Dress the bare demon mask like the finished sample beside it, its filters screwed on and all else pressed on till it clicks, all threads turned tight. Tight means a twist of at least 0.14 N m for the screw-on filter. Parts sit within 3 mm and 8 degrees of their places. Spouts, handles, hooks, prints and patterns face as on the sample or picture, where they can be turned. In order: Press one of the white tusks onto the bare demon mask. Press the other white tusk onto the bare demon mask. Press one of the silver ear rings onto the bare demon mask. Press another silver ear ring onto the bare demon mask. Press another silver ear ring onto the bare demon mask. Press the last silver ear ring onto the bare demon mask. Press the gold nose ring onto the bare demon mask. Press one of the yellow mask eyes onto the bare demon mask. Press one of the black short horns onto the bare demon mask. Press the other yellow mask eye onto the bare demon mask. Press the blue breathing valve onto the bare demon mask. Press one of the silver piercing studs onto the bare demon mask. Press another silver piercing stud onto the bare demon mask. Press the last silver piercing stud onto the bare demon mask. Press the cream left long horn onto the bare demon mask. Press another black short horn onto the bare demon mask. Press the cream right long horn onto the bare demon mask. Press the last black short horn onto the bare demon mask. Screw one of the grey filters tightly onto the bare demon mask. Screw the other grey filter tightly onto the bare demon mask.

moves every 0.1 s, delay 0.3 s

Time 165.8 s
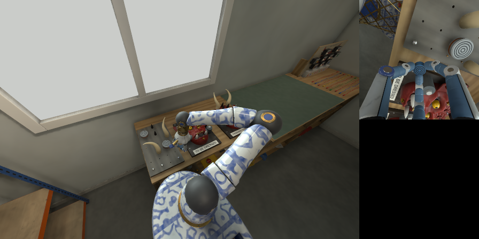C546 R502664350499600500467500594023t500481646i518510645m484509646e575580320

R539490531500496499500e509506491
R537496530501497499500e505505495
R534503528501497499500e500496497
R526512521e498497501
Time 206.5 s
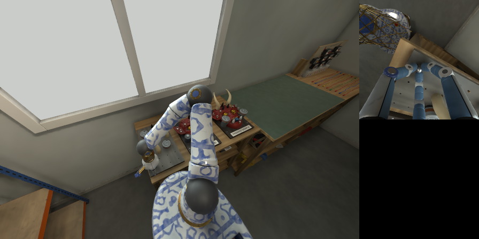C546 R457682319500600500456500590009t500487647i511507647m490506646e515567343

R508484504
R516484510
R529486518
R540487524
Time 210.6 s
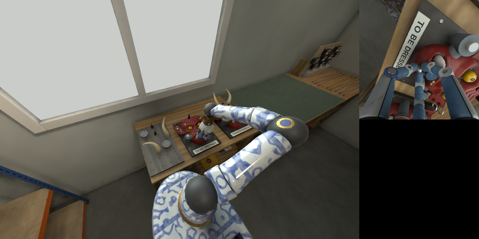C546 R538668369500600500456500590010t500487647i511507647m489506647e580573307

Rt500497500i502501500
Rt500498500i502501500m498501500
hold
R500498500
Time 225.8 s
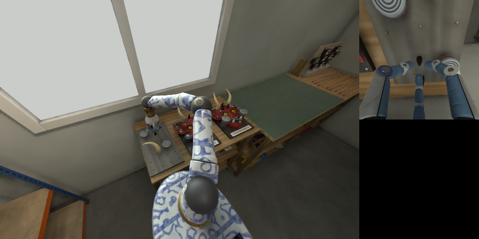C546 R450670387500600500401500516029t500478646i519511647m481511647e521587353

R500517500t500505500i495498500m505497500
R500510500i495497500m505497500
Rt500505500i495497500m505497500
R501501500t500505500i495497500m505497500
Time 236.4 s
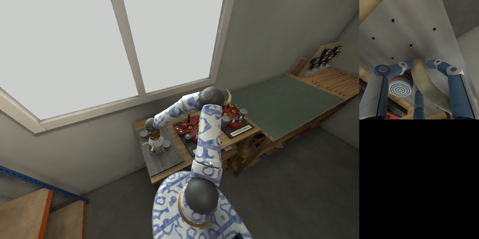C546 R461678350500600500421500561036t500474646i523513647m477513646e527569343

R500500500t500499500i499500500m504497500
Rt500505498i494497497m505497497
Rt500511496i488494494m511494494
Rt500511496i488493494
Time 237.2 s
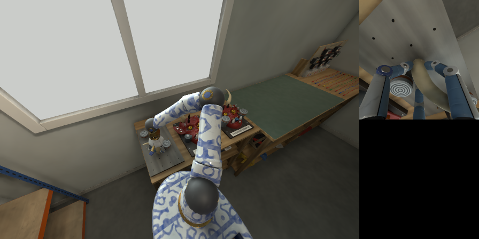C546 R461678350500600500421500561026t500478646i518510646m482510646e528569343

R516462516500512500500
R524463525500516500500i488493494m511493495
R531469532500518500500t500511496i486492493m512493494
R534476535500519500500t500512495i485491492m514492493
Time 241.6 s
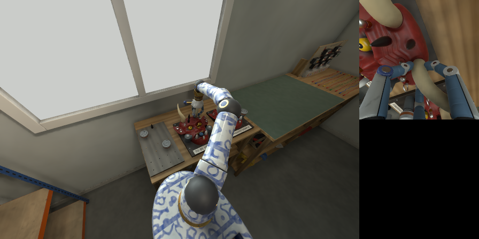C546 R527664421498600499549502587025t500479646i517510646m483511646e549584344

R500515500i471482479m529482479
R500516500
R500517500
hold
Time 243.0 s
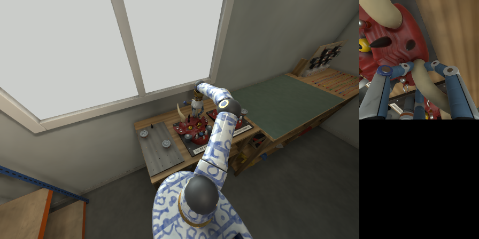C546 R527664421498600499549502587028t500478646i518511645m482512645e549584344

Rt500495500i505503500m496502500
Rt500493500i507504500m494502500
Rt500495501i506503501m495502501
hold
R500499500m498500501
R500498500
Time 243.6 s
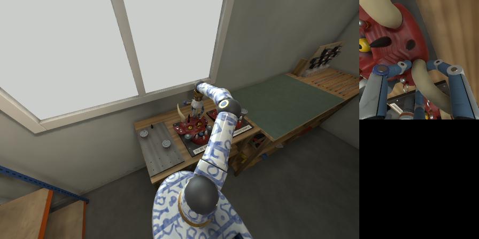C546 R527664421498600499549502587039t500472646i523514645m477514645e549584344

R500496500
R500488500
R501477500
R501463500
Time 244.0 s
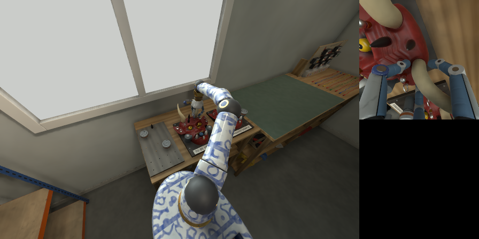C546 R527663421498600499549502587043t500471647i526515646m475515646e549583344

R499453499t500503500i498499500m502499500
R493452498499497500500t500505500i496498500m504498500
R486458497499493500500t500505500
R472469495500490500500t500504500i496498500m504498500
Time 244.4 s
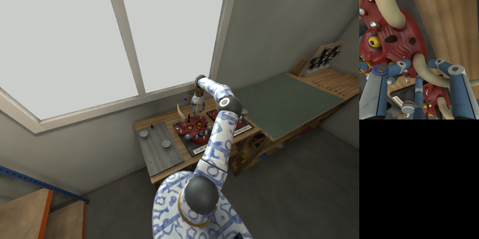C546 R527652421498600499549502587043t500471647i526515646m474514646e548580343

R458478492500488499500t500501500i499499500m501500500
R449488490500486499500t500508497i491494496m509495496
R446496490500484500500t500501500i499499500m501499500
R445502490500483501500t500507498i492495497m508495497
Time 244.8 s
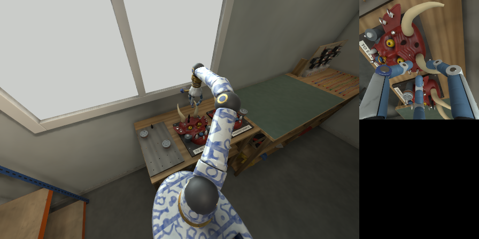C546 R516635418499600499537501593033t500476647i521513646m479512646e541572341

R445506490500483500500t500514494i484491491m517490491e478498505
R445507490500482500500t500497501i502501502m498501502e476500506
R445507490501482500500
R445508489500481500500
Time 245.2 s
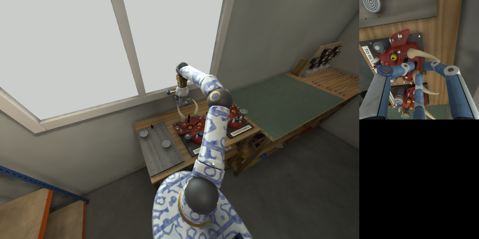C546 R496635414499600499517501599020t500482645i515509644m485509644e535571342

R445510489500481500500i505503502
R446513490500482501500
R448517490501483501500
R451523491501484500500
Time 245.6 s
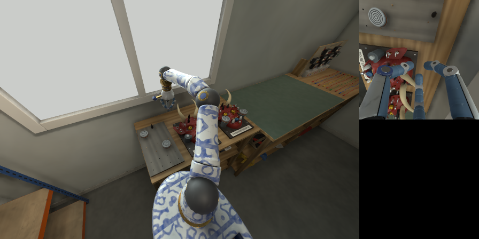C546 R470639409500600499486501599028t500478646i518511647m482511647e521573346

R454529492500484500500
R462537493500485500500
R471542494501487500500
R483541496501491501500
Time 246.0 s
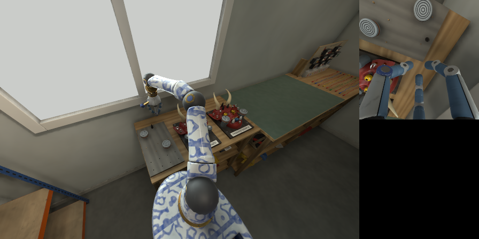C546 R451646406500600500465500594029t500477646i519511647m481511647e512578349

R493536499500494501500
R499526500
R500516500
R500507500
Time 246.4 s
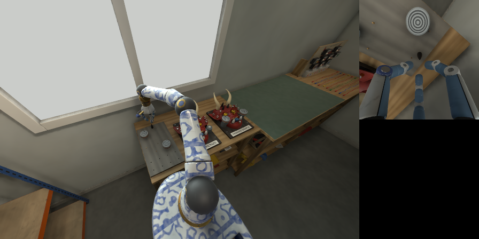C546 R441663403500600500450500586029t500477646i519511647m481511647e503587352

R500502500
hold
R501499500
hold
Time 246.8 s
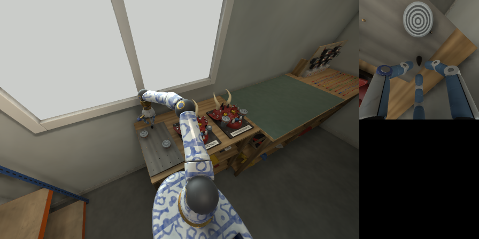C546 R440670403500600500448500586029t500477646i519511647m481511647e503591353

hold
R500509500
R500518500
R500523500
R500522500t500503500i497498500m503498500
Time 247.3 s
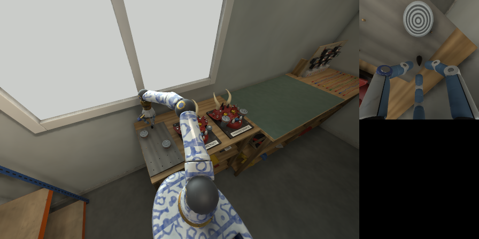C546 R441670404500600500449500586029t500477646i519511647m481511647e503591353

R501517500t500505500i495497500m505497500
R500511500
R500505500t500505500i495497500m505497500
Rt500505500i495497500m505497500
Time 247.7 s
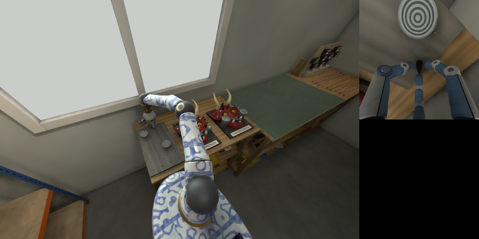C546 R441679404500600500449500586026t500479646i518510647m482510647e503596355

Rt500505500i495497500m505497500
Rt500501500i498499499m503499499
Rt500505497i492495495m508495495
Rt500510494i486492491m514492491
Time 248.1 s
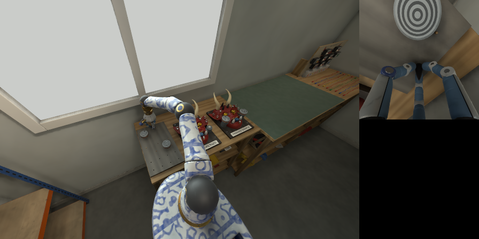C546 R441681404500600500449500586015t500484647i513508647m487507648e502597355

Rt500513493i483490489m517490489
Ri484491490m516491490
R500498500
R500491500500499500500
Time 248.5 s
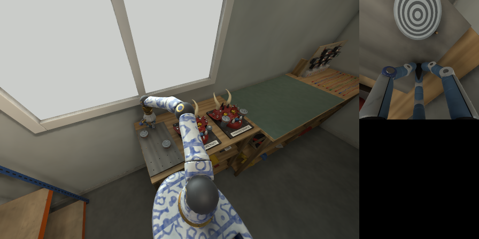C546 R441681404500600500449500586013t500485646i512507647m488506647e503597355

R502482500500498500500
R509470501500495500500
R518462501500491500500
R529459502500488500500
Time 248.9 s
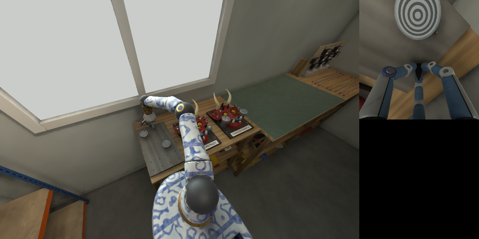C546 R441678404500600500448500585012t500485646i512506646m488506647e503595354

R537461502500487499500
R542465503500486499500
R546469503499485500500
R549473504499485500500e534482489
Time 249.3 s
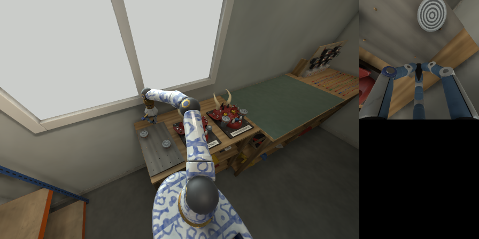C546 R448665404500600500439500579012t500485646i512506646m488506647e510588353

R550475504499484500500
R549476504500484499500
R550477504500483499500
R551478503499483499500
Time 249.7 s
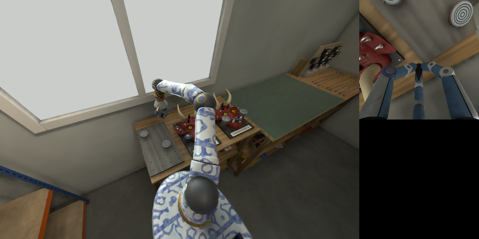C546 R469650406499600500421499562012t500485646i512506646m488506647e528577348

R552480503499483500500
R553485504500484500500
R554491504500484499500
R552501504500485499500
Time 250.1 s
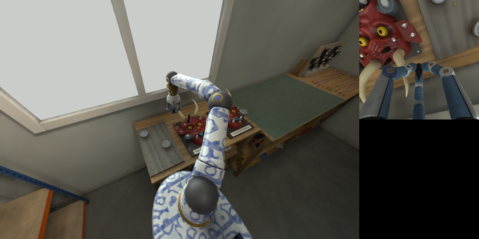C546 R491641408500600500408500540012t500485646i512506646m488506647e542574342

R548512504500486499500
R540527503500487500500
R530537502500488500500
R517539501500490499500
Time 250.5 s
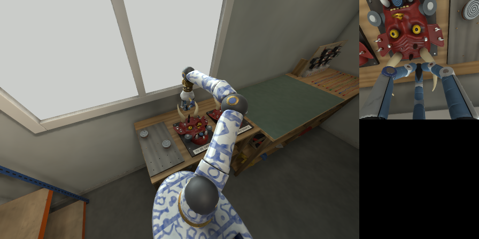C546 R510638409500600500402500521012t500485646i512506646m488506647e551574338

R509535501500492499500
R503526500500495499500
R501516500500497500500
R500507500
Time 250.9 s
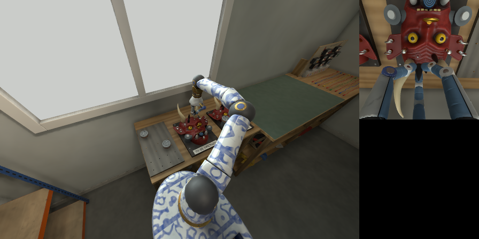C546 R524653410500600500400500502012t500485646i512506646m488506647e559583337

hold
hold
hold
R499502499
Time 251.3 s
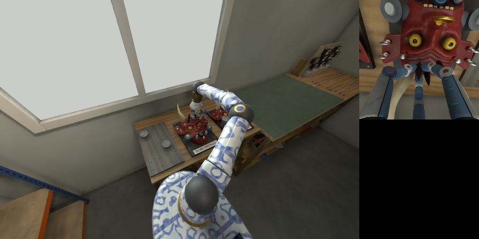C546 R524659410500600500400500498012t500485646i512506646m488506647e560585338

R498504499499500499500
R499505499
R499504500
R500504500
R500505500
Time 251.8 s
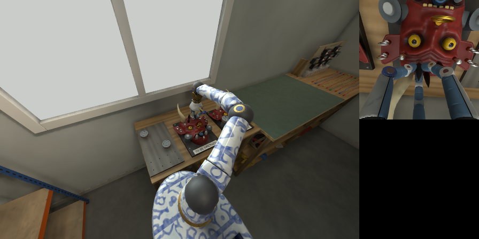C546 R524661410501600499400501498012t500485646i512506646m488506647e560586339

R500505500
R500504500
hold
hold
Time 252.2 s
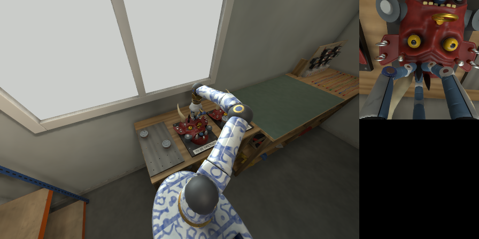C546 R524663410501600499400501498012t500485646i512506646m488506647e560587339

hold
R500503499t500519490i476487484m524487483
R500507499t500524485i470484477m530483475
R500509500i470484476
R500512500t500524485m530483475
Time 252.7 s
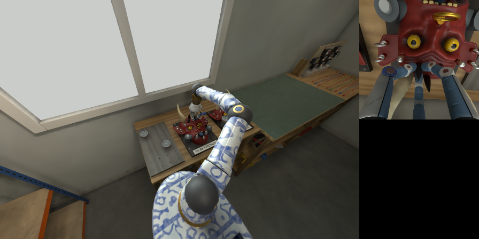C546 R524664410501600499400501498011t500486646i512506646m489506646e560587339

R500513500499500500500i470483476
R500514500
R500515500
hold
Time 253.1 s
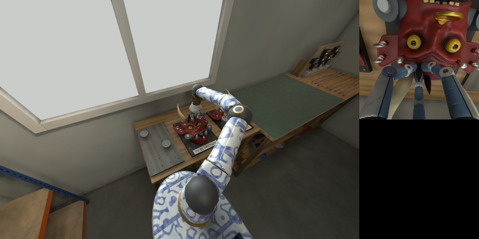C546 R524665411501600499400501498010t500487645i511506645m489506645e560588340

R500514500
hold
R500513500
R500509500
R500505500
R500502500
R500500500t500518490i477487484m524487484
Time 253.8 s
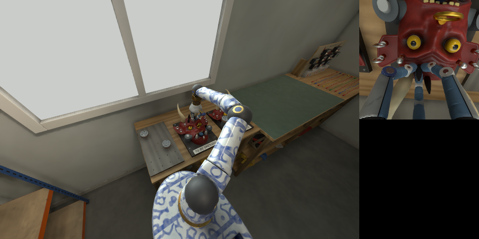C546 R524665411501600499400501498010t500486645i511506645m489506645e560588340

R500499500t500506497i491495495m509495495
Rt500499500i500500499m500500499
Ri501500500m499500500
Rt500499500i501501500m499501500
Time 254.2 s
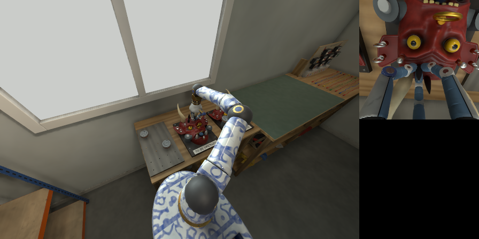C546 R524664410501600499400501498012t500485646i512507646m488506646e560587339

Rt500498500i501501500m499501500
Rt500497499i502501499m498501499
Rm498501499
Rt500500499i502501500m498501500
Rt500499501i503502501m497502501
hold
R500499500t500498502m498502501
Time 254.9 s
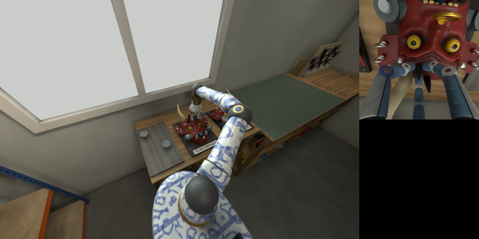C546 R524664410501600498400501498021t500481645i516509646m484508646e560588339

R500496500
R499489499500499500500
R498481498500498500500t500497500i503502500m497502500
R493474493500495500500t500492499i508505500m493504500
R487471487500492500500t500486499i512507500m488507500
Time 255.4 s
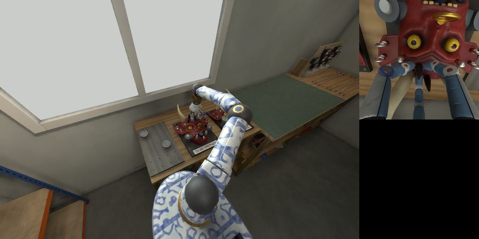C546 R524662410501600499400501497025t500479647i517510646m482510646e560586339

R477477478500489500500t500483500i515509500m485509500
R468485470500487501500t500484500i514508500m486508500
R463494466500485501500
R462500464500483501500t500495500m495503500
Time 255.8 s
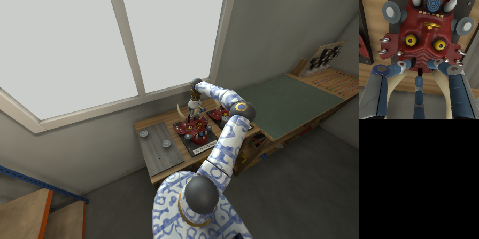C546 R519651404501600499401501487050t500466646i528516646m472516647e560580336

R462505465499482500500
R462508464499482500500
R462509465500482501500
R463510465500482501500e494503506
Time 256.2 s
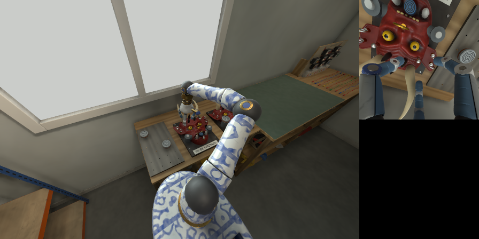C546 R505650391501600500406501467071t500456646i537521646m463521647e560575333

R463513465499482501500
R463516466499483501500
R466521468500485501500
R471525472500486501500
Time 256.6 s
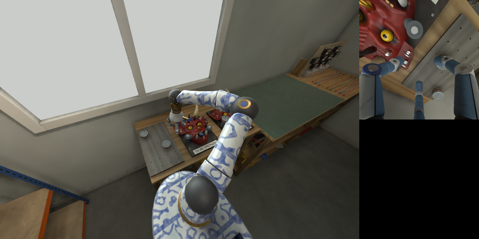C546 R489654376501600500418501443071t500456646i537522646m462522647e557574334

R478527479499489501500
R486526487499492500500
R493520493500495500500
R497513497500497501500
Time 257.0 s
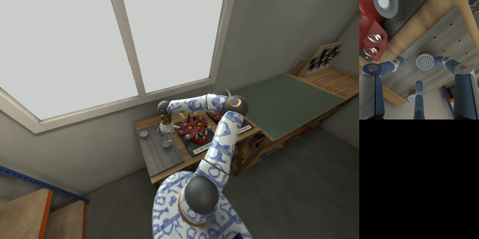C546 R475665363500600500433500426071t500456646i537522646m462522647e550578341

R500506499
hold
hold
hold
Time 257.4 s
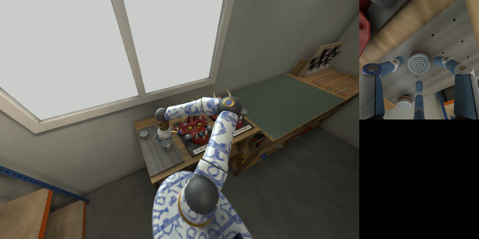C546 R473671361500600500437500422071t500456646i537522646m462522647e548580343

R500505500
R500511500
R499513500
R500513500t500503500i498499500m502499500
R500509500t500505500i496498500m504498500
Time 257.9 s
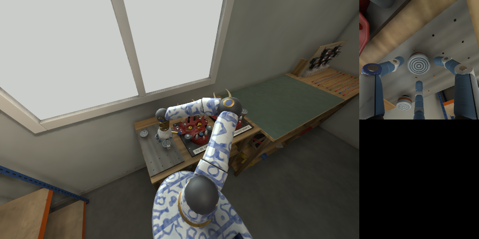C546 R474673361500600500437499422071t500456646i537522646m462522647e548582344

R500506500
Rt500505500i496498500m504497500
Rt500505500i496498500m504497500
Rt500505500i496498500m504497500
